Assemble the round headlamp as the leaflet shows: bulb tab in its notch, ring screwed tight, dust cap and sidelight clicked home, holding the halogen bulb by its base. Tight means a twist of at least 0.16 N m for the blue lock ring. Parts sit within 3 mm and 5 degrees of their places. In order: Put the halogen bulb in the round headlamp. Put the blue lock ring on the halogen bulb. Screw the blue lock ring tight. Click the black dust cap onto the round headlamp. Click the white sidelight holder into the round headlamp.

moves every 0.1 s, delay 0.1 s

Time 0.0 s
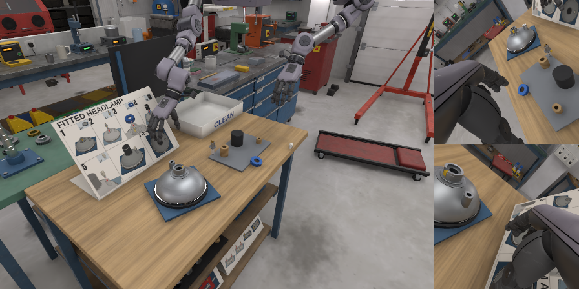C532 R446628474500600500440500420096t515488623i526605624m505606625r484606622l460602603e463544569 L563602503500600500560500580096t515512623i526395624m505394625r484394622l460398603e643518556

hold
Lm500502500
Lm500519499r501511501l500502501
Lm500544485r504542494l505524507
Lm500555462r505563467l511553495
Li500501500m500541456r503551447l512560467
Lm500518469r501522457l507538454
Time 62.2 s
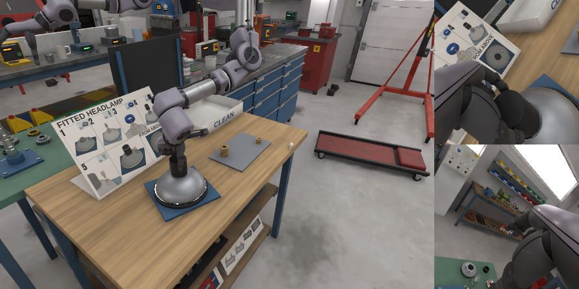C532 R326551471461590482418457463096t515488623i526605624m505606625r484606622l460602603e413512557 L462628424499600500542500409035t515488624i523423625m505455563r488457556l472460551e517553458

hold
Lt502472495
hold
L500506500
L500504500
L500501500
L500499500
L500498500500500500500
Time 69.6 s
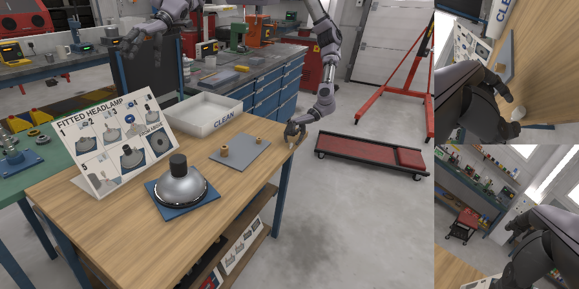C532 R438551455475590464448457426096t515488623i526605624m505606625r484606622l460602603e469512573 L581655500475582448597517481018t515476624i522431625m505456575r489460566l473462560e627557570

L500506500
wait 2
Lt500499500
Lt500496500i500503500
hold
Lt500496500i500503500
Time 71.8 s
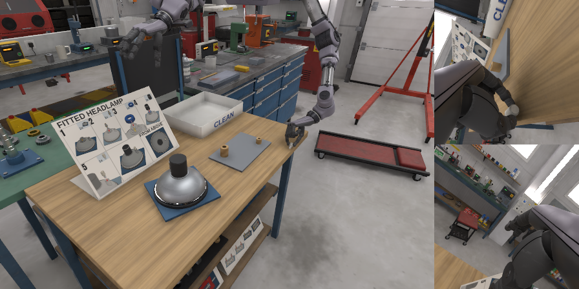C532 R438551455475590464448457426096t515488623i526605624m505606625r484606622l460602603e469512573 L581657500476582448597517481002t513466623i522441625m505456570r489460562l473462556e624559569

hold
Lm500500497r500499497l500499498
L500499500
L500493500503500499500m500500497l500499498
L501485501506499498500r500499499l500499498
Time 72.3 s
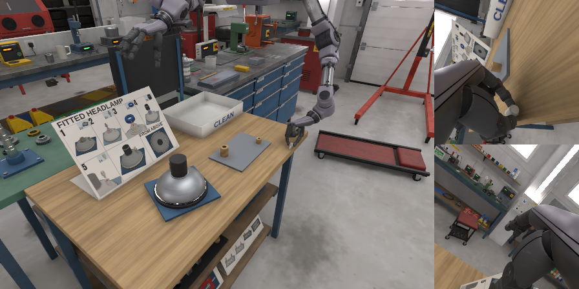C532 R438551455475590464448457426096t515488623i526605624m505606625r484606622l460602603e469512573 L581657500476582448597517481002t514466623i521441625m505456565r488459557l473461553e625559569

L502481504511498497500
L504479508517498495500t505485495m500499499r500499499
L505476512522498493500
L507472517524497492500
L510469521526496491500
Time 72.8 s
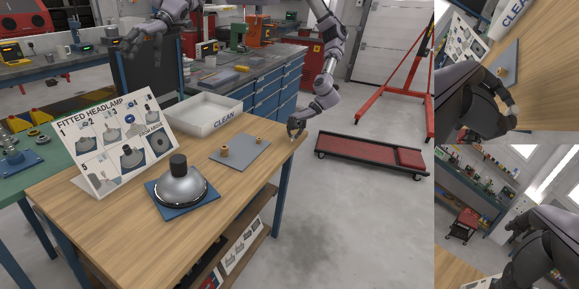C532 R438551455475590465448457426096t515488623i526605624m505606625r484606622l460602603e469512573 L583647504484594470598513487003t514466623i522441625m505455563r488458556l472460552e634553572

L511468523527496491500
L511466524528496491500
L512467526529496491500
L512468526529497491500
L511469525529497492500
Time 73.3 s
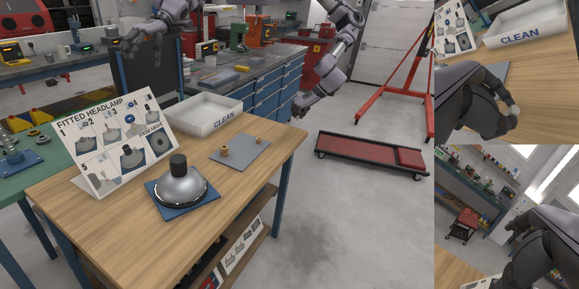C532 R438551455475590464448457426096t515488623i526605624m505606625r484606622l460602603e469512573 L589629519502598519600499497003t515466623i522441625m505455563r488458556l472460552e645539566

L511471524529496492500
L511472523529496491500
L509476520528496491500
L507481516526497492500
L504489511521498494500
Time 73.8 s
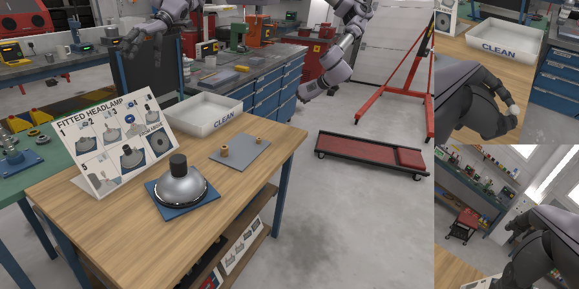C532 R438551455475590464448457426096t515488623i526605624m505606625r484606622l460602603e469512573 L596613533514574566598482499003t515466623i522441625m505455563r488458556l472460552e647532559

L502495505515498496500
L500499501508499499500
L500500500503500500500
L499500500501500500500
L500500500
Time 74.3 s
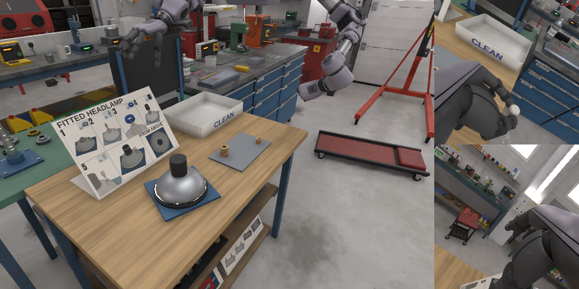C532 R438551455475590464448457426096t515488623i526605624m505606625r484606622l460602603e469512573 L597609537517556581597476497003t515466623i522441625m505455563r488458556l472460552e642539558

hold
B502502496
B503507489
B505512481
B507516473
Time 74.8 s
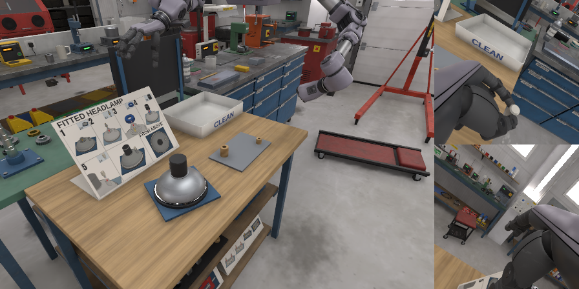C532 R435551456475590465447457427096t515488623i526605624m505606625r484606622l460602603e469512573 L596610534518556581597476495003t515466623i522441625m505455563r488458556l472460552e642539556

B510520466
B512524459
B514528452
B516531446
B517534442
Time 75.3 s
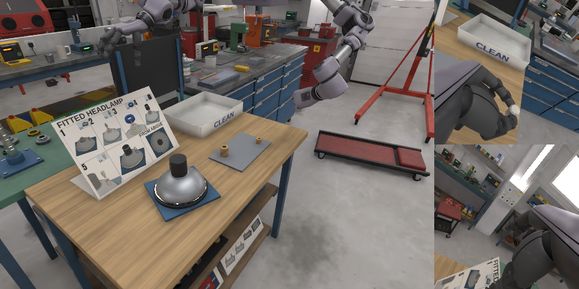C532 R417551461470590469436457436096t515488623i526605624m505606625r484606622l460602603e468512572 L588609514530556577595476480003t515466623i522441625m505455563r488458556l472460552e637539531

B519538434
B521540429
B522541428
B524544423
B524546421
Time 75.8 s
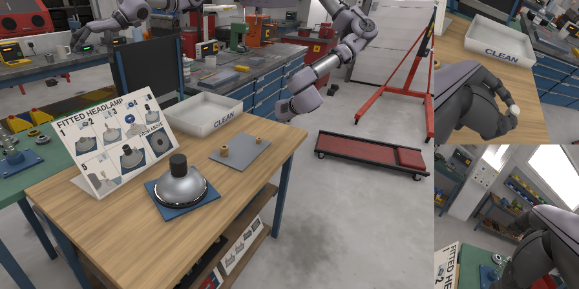C532 R387551477463590478422457455096t515488623i526605624m505606625r484606622l460602603e465512571 L566610484549556567587476456003t515466623i522441625m505455563r488458556l472460552e618539489

B525546419
B525547418
B525546419
B525546419
B525546420
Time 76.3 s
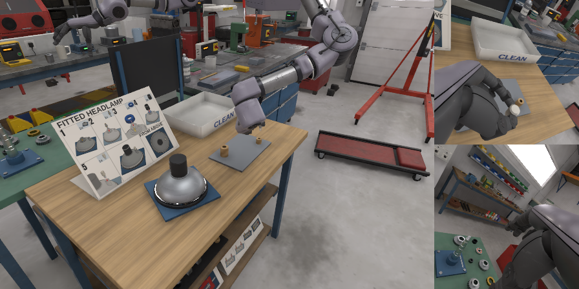C532 R358551504458590490412457481096t515488623i526605624m505606625r484606622l460602603e461512570 L530609456568556548569476431003t515466623i522441625m505455563r488458556l472460552e582539445

B524545421
B523544424
B522542427
B521540431
B519537435
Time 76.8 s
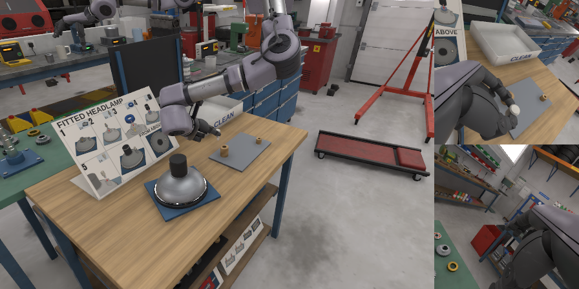C532 R340551537457590503410457507096t515488623i526605624m505606625r484606622l460602603e458512570 L491609441579556527546476414003t515466623i522441625m505455563r488458556l472460552e536539415

B517534440
B515530447
B514527453
B512524459
B509520466
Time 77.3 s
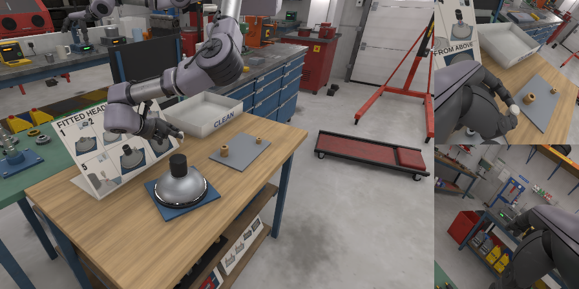C532 R333551564458590512414457526096t515488623i526605624m505606625r484606622l460602603e455512571 L460609438583556510527476407003t515466623i522441625m505455563r488458556l472460552e498539403

B507516474
B505511481
B503506489
hold
hold
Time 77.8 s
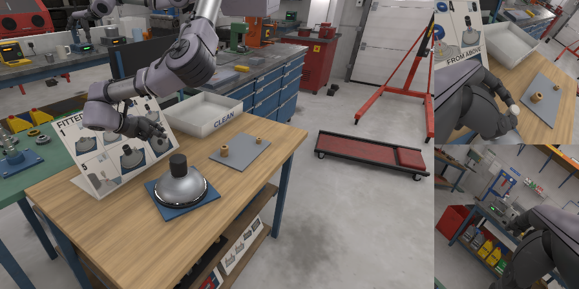C532 R332551573460590515416457533096t515488623i526605624m505606625r484606622l460602603e454512572 L449609438583556503520476405003t515466623i522441625m505455563r488458556l472460552e481539400

hold
hold
L502504497
L504511495500499501500
L505523496t505485496r500499500l500499499
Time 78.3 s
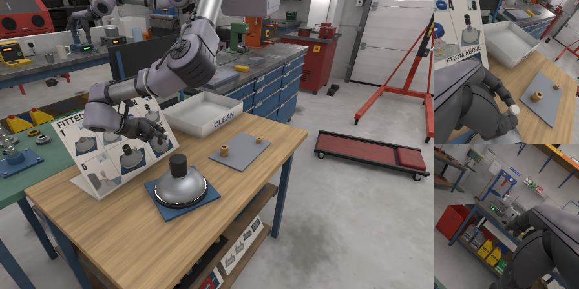C532 R332551573460590515416457533096t515488623i526605624m505606625r484606622l460602603e454512572 L450611437583556504520476405003t515466623i522441625m505455563r488458556l472460552e482539400

L505532497
L504530500
L502521501
L501512500499501500500
hold
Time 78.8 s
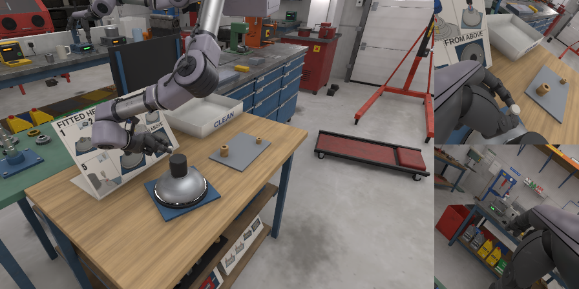C532 R332551573460590515416457533096t515488623i526605624m505606625r484606622l460602603e454512571 L452624437583556505521476405003t516466624i522441625m505455563r488457556l472459551e483549409

hold
hold
L499505500503500501500
L498510500505500503500
L499511500504500503500
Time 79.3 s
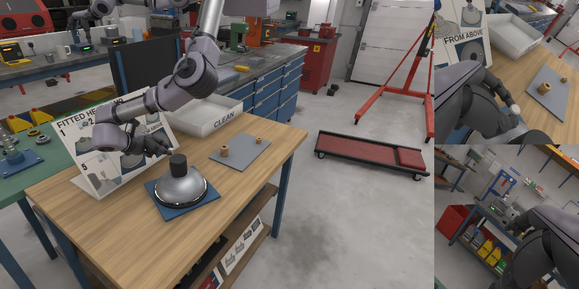C532 R332551573460590515416457533096t515488623i526605624m505606625r484606622l460602603e454512571 L452626436582557506521479405003t516466624i522441625m505455563r488457556l472459551e483551410

L500509500
L500508500t503485494
L500506500
L499503500
hold
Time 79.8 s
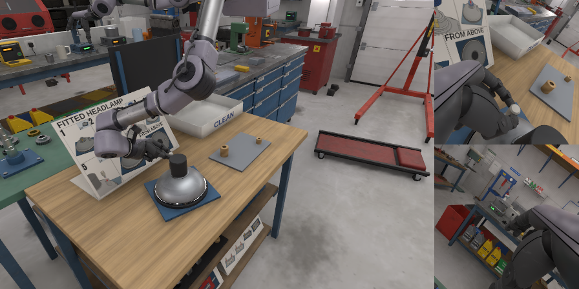C532 R332551573460590515416457533096t515488623i526605624m505606625r484606622l460602603e454512571 L452630437581558507521482404003t516466624i521441625m505455563r488457556l472459551e481553414

hold
hold
L501505499t503476491i498522490
L501510499t504470487i498528485
L501510500t504470486i498528484
